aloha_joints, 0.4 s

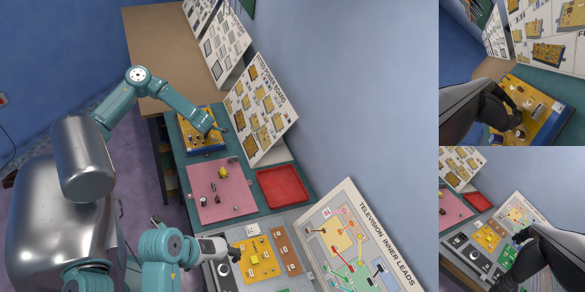R joints 137 65 -73 130 98 -102 65, 404 -252 1120, 0 0 -100, 100 0 0, 96, tips 15 -12 123, 21 106 124, 4 106 125. L joints 124 47 -118 103 71 -102 130, 547 357 904, 1 5 -100, -21 -98 -5, 7, tips 15 -31 124, 15 -62 125, 7 -44 63. Torso joints 194. Base. Camera 318 -536 1916, 20 61 -76, 96 -28 3
[2.169, 0.819, -2.051, 1.805, 1.236, -1.775, 2.273, 0.07, 0.015, -0.031, 0.124, 0.015, -0.062, 0.125, 0.007, -0.044, 0.063, 2.400, 1.137, -1.275, 2.266, 1.715, -1.775, 1.140, 1.00, 0.015, -0.012, 0.123, 0.021, 0.106, 0.124, 0.004, 0.106, 0.125, 0.194, 0.000, 0.000, 0.000]

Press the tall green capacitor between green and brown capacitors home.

[2.202, 0.841, -2.032, 1.816, 1.238, -1.778, 2.207, 0.01, 0.015, -0.035, 0.124, 0.016, -0.058, 0.125, 0.007, -0.044, 0.075, 2.399, 1.136, -1.275, 2.265, 1.715, -1.775, 1.140, 1.00, 0.015, -0.012, 0.123, 0.021, 0.106, 0.124, 0.004, 0.106, 0.125, 0.194, 0.000, 0.000, 0.000]
